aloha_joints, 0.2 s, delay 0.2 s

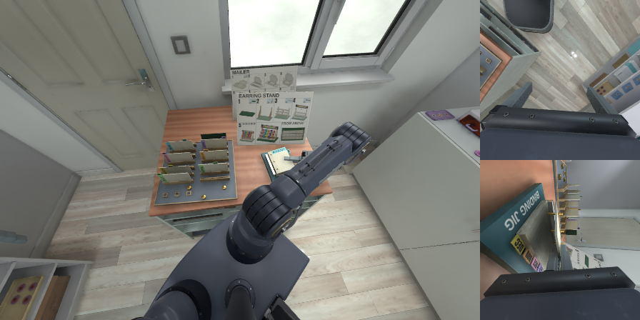R joints 101 59 5 72 48 99 -72, 175 -564 62, 83 53 -17, 10 16 98, 3. L joints 3 19 -9 82 -17 75 -8, 471 357 301, 0 0 -100, 0 100 0, 110. Torso joints 575. Base. Head -46 56. Camera 21 -53 756, 39 -40 -83, -72 -69 0
[0.061, 0.335, -0.153, 1.433, -0.303, 1.317, -0.135, 1.00, 1.755, 1.027, 0.087, 1.256, 0.839, 1.731, -1.255, 0.02, 0.575, 0.000, 0.000, 0.000, -0.803, 0.975]

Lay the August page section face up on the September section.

[0.061, 0.335, -0.153, 1.433, -0.303, 1.317, -0.135, 1.00, 1.745, 0.993, 0.072, 1.299, 0.827, 1.646, -1.308, 0.00, 0.574, 0.000, 0.000, 0.000, -0.802, 0.975]
